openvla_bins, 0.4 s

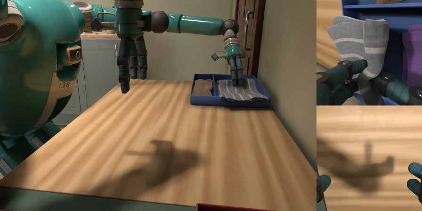R -57 -60 592, 2 95 32, 17 -32 93, 99, tips 0 -59 146, 12 58 147, -12 57 147. L 294 -83 997, 4 95 -30, 20 29 94, 0, tips 0 7 142, 12 -9 145, -12 -7 145. Base. Camera 318, -1 -95 -32

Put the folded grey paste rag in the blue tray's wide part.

128 128 128 128 128 128 200 128 128 128 128 128 128 128 128 128 128 127 131 128 128 128 0 128 128 128 128 128 128 128 128 128 128 128 128
